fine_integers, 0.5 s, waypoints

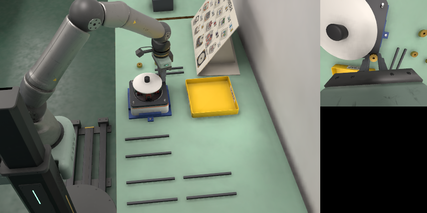R 296 -465 883, 0 1 -100, 97 25 0, 22. Base. Camera -815 -398 1912, 67 -3 -74, -8 -100 -3
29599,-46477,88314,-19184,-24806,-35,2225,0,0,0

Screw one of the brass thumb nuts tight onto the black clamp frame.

29660,-46404,88214,-25853,-17774,-59,19,21,1,1
